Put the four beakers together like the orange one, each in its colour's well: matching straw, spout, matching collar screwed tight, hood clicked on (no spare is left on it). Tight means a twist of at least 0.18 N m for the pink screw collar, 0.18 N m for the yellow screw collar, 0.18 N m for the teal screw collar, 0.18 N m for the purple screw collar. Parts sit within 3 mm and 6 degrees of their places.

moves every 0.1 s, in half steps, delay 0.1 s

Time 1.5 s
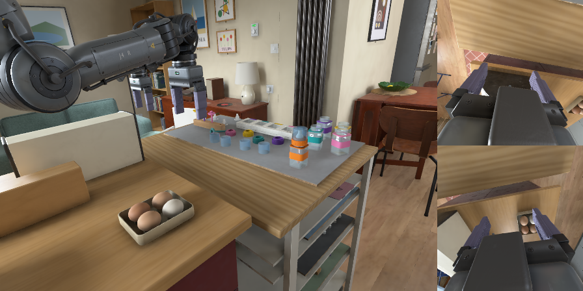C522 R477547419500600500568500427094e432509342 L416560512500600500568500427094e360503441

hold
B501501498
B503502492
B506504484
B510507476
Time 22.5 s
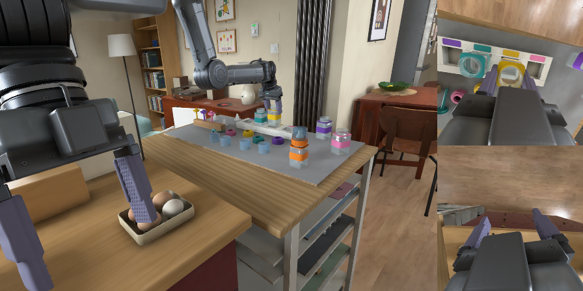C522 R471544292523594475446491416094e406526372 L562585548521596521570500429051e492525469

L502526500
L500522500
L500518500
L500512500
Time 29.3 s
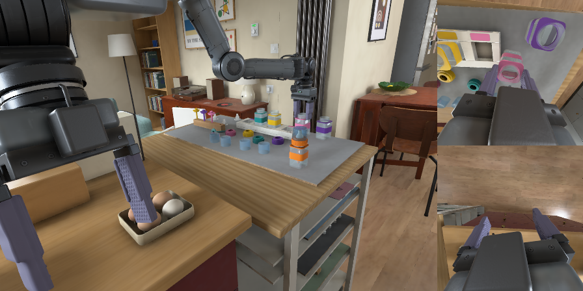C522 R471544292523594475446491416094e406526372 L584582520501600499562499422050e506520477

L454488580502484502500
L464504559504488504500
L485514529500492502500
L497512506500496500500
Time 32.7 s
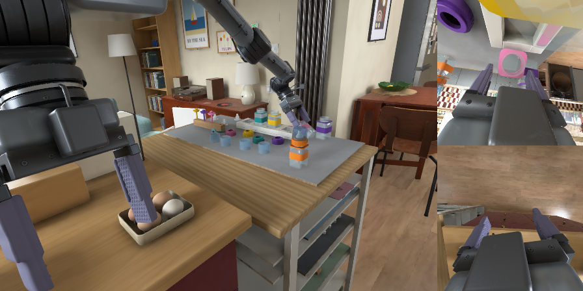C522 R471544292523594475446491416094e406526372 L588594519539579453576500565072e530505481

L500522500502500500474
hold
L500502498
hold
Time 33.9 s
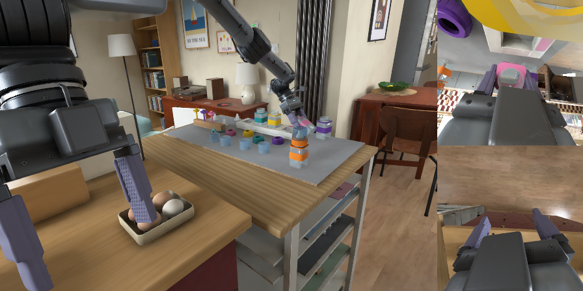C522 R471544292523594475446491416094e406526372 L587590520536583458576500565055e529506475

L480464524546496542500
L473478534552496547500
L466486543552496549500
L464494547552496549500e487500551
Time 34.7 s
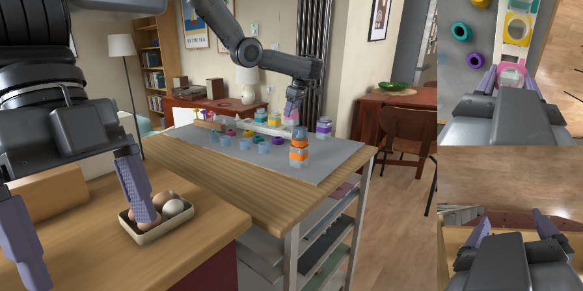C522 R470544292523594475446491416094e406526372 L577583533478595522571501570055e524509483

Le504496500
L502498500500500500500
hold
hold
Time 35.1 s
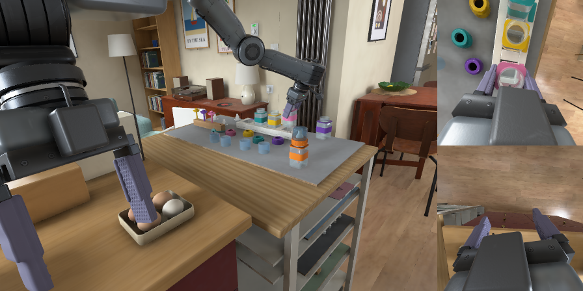C522 R471544292523594475446491416094e406526372 L576584534473592527571500570055e525508483

L500500500
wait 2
L498508500500502500500
L494514501
L494520501
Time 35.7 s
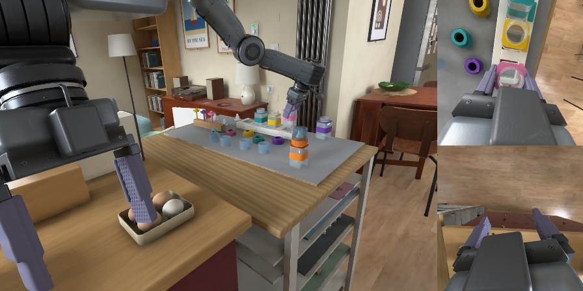C522 R471544292523594475446491416094e406526372 L576585534473592528572500570055e525508483

L500524500
L502526498500502500500
L500526498
L500520500
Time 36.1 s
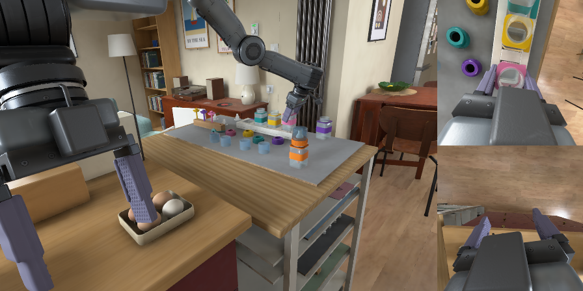C522 R471544292523594475446491416094e406526372 L575591534473592528572500569055e525508481

L500512500
hold
hold
L500502500500500500510
L500502500500500500507
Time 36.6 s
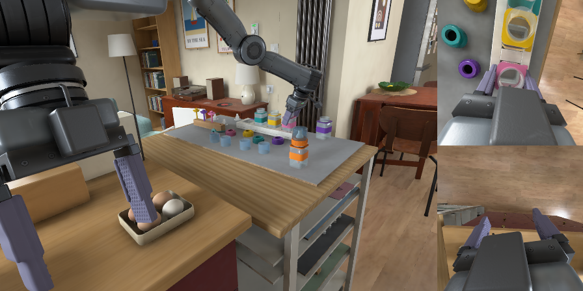C522 R471544292523594475446491416094e406526372 L575593534473592528572500569055e526508481

hold
hold
hold
hold
L500496502
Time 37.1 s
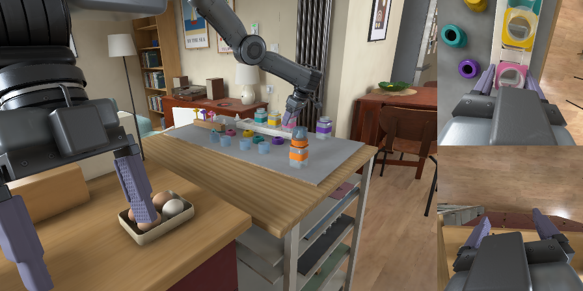C522 R470544292523594475446491416094e406526372 L575593534473592528572500569062e526508481

L500480502
L500462500
L502434502500508500500e474512526
L506416505498520500500e449518558
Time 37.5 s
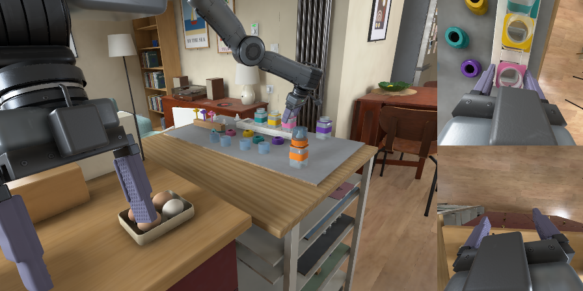C522 R471544292523594475446491416094e406526372 L575589534473592528572500569062e525509482

L512428497496544498500e425522567
L523450490492568497509e424526545
L534470481490578499500e447526505
L548484478490580499500
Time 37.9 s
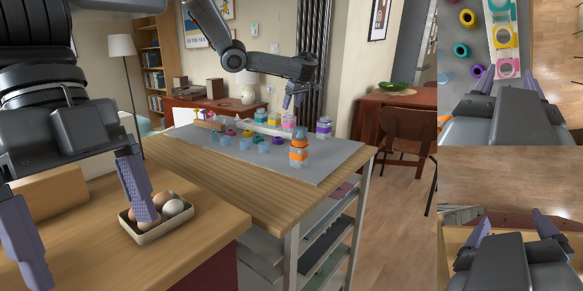C522 R470544292523594475446491416094e406526372 L579573533488594532594500535062e508515493

L563500474490580499500
L569514468490580499500
L574520465492578499500
L574522463492578501500
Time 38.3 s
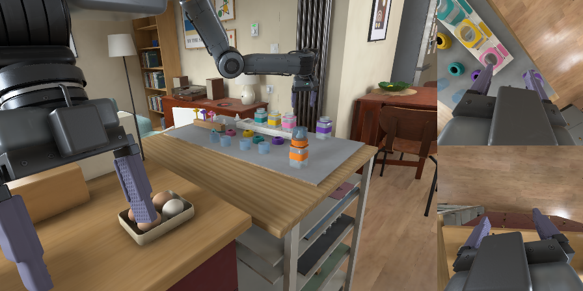C522 R470544292523594475446491416094e406526372 L593574527506596527597501475071e510517481

L572520462492578503500
L568520464493576505500
L551514473496558504500
L534510483496538502500
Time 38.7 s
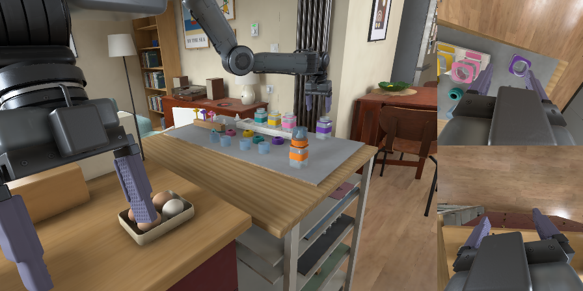C522 R471544292523594475446491416094e406526372 L608578519515598515567501426071e518514477

L515506491498518502500
hold
hold
hold
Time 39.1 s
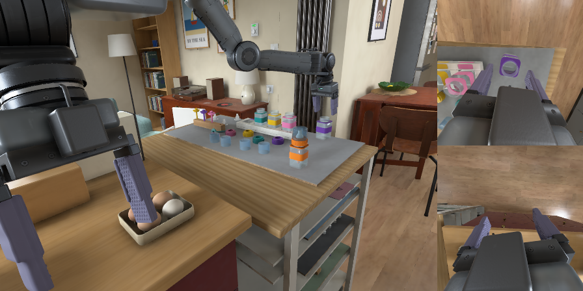C522 R470544292523594475446491416094e406526372 L611579517516598512558500419071e520513477

hold
L500516498
L500534498
L500556498
L500568500
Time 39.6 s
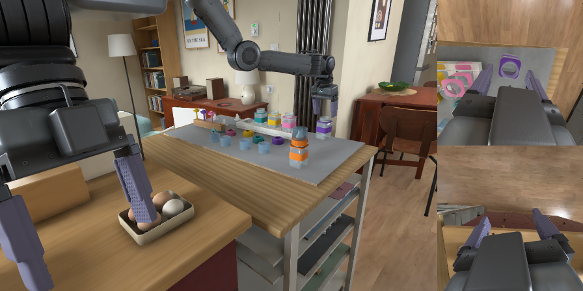C522 R471544292523594475446491416094e406526372 L611584517516598512558500419071e522512477

L500550500
L500524500
L500508500
hold
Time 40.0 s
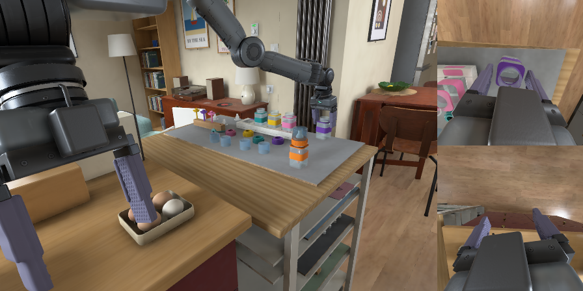C522 R471544292523594475446491416094e406526372 L611594517516598512558500419071e524510478

L500500500
L500500500500500500475
hold
L500500500
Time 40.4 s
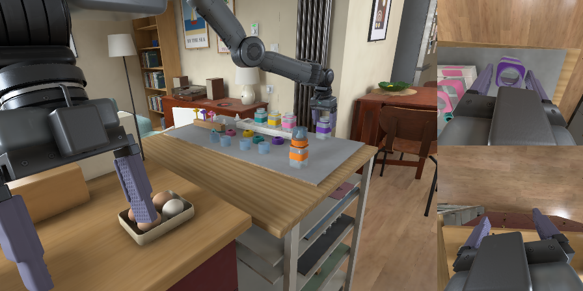C522 R471544292523594475446491416094e406526372 L611594517516598512558500419071e524510478

hold
hold
hold
L500496500
L500482500
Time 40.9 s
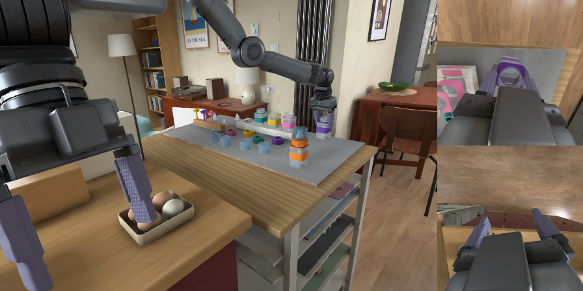C522 R471544292523594475446491416094e406526372 L611594517516598512558500419051e524510478

L500462500
L500432500
L498408502
L491398507
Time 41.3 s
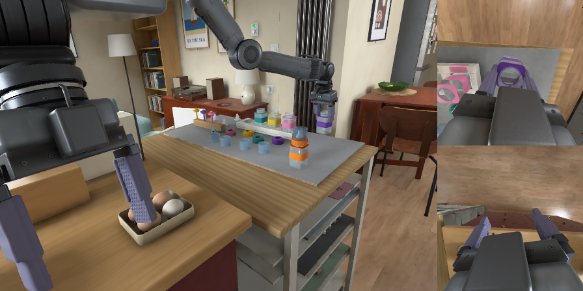C522 R470544292523594475446491416094e406526372 L611582517516598512558500419051e520513477

L478404518500498500500
L452434538500496500500
L429464556500494502500
L416486565
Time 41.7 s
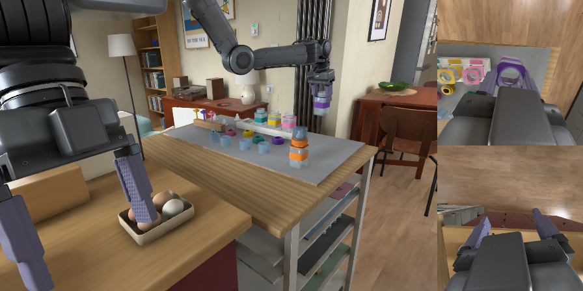C522 R471544292523594475446491416094e406526372 L604565523516598512560500420051e511517481

L416496565500496500500
L416498565500496500500
L414500566500496500500
L416498567500496500500
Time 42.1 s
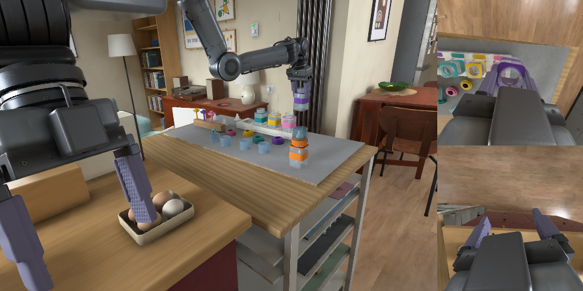C522 R470544292523594475446491416094e406526372 L587563535516598512562500421051e503520482

L416498565500496502500
L416498565500496502500
L416498567502496500500
L416498567502496500500
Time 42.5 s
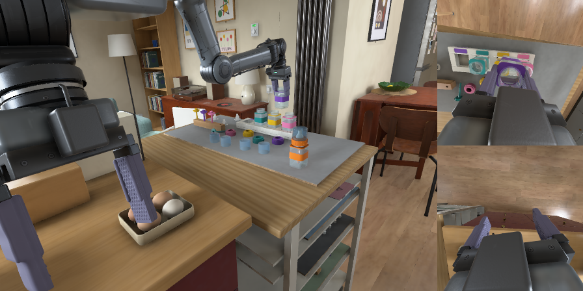C522 R471544292523594475446491416094e406526372 L566563552515598512564500424051e494523482

L416498565500496500500
L416498565500496502500
L416500563500494502500
L418512563
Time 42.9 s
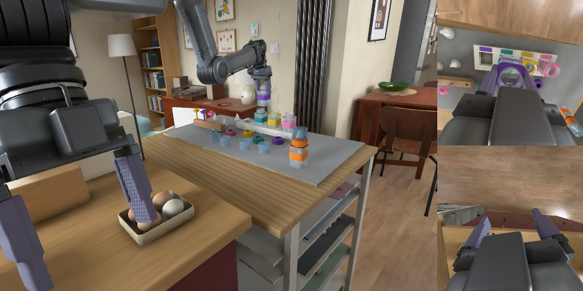C522 R471544292523594475446491416094e406526372 L547562566515598513567500426051e492523484

L426530557500496500500
L450560540502494500500
L476582520
L492576503500496500500
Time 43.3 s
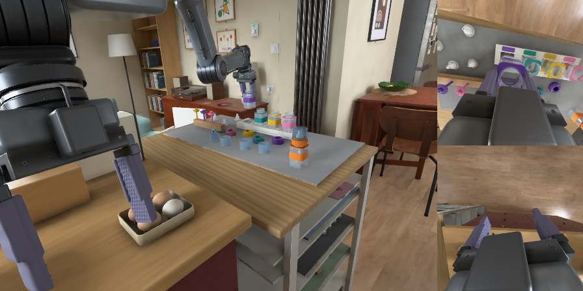C522 R470544292523594475446491416094e406526372 L533572577514598514569500428051e492522486

L500550500
L502524500
hold
hold
